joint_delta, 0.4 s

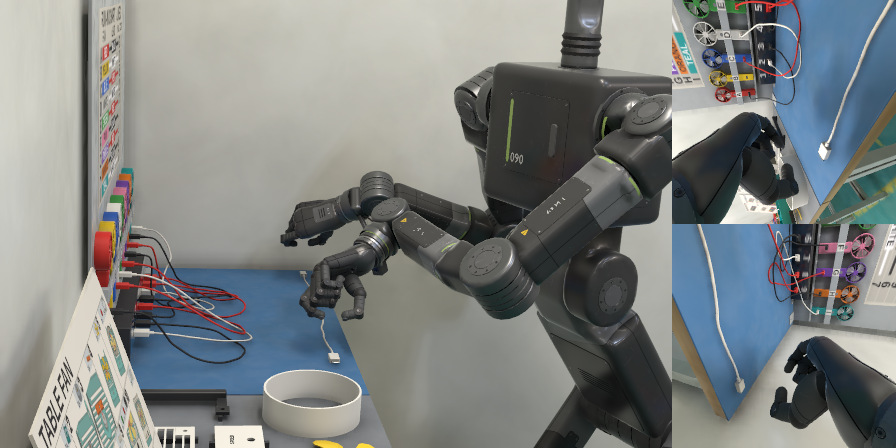R joints -29 12 26 134 -16 -64 -19, 247 -509 76, -8 -76 -64, 99 -11 0, 12, tips 17 28 107, 17 66 108, 7 43 74, -9 40 66, -22 39 60. L joints 46 -8 -88 88 -13 -111 34, 400 -67 70, 34 68 -65, -90 45 0, 14, tips 17 -27 107, 17 -68 108, 7 -44 75, -10 -41 66, -21 -39 60. Torso joints 338. Base. Camera 1144 1288 601, -46 -85 -23, -88 46 6

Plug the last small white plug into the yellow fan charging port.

R505505468420394489636499t500500500i500500500m500500500l500500500 L466474501410480497558501t500500500i500499500m500500500r500500500l501500499 B500500500
